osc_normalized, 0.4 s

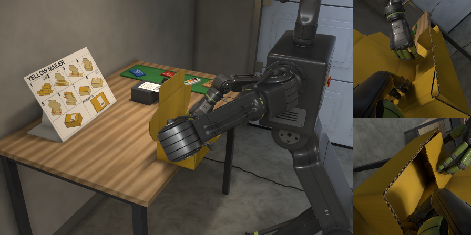R 412 -101 844, 52 -12 -85, 4 99 -12, 0, tips 15 36 124, 21 50 126, 4 45 122, -11 44 119, -28 49 109. L 380 105 863, 33 -18 -93, -25 93 -27, 82, tips 15 -5 124, 21 -104 125, 4 -101 125, -13 -94 122, -26 -83 111. Base. Camera -104 1194 1655, 36 -80 -48, -91 -42 1

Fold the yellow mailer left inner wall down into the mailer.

[0.000, 0.000, 0.000, 0.000, 0.000, 0.000, 1.00, 0.000, 0.000, 0.000, 0.000, 0.000, 0.000, 0.000, 0.000, 0.000, 0.000, 0.000, 0.000, 0.000, 0.000, 0.000, 0.073, -0.016, 0.006, 0.154, -0.241, -0.311, -0.55, 0.000, -0.036, 0.000, 0.000, 0.000, 0.000, 0.000, 0.000, 0.000, 0.000, 0.035, 0.000, 0.001, -0.024, -0.004, 0.000, 0.000, 0.000]
